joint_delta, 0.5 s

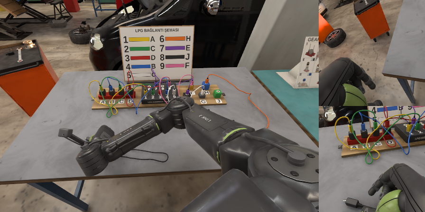R joints 63 15 -93 106 12 -103 157, 500 2 862, 54 35 -77, 56 -83 0, 11, tips 14 28 124, 15 65 125, 6 44 74, -10 40 66, -21 39 60. L joints 83 93 -70 127 78 -69 50, 401 364 1036, 3 -16 -99, -98 -18 0, 11, tips 15 -28 124, 15 -66 125, 6 -43 75, -10 -40 66, -22 -39 59. Torso joints 405. Base. Head -33 45. Camera 90 -41 1376, 59 -38 -71, -54 -84 0

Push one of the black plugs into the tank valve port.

R495479501446495532491499t500500500i499501500m500500500r500501500l500500500 Lt500500500i500500500m500500500r500500500l500500499 B500500500 E500500
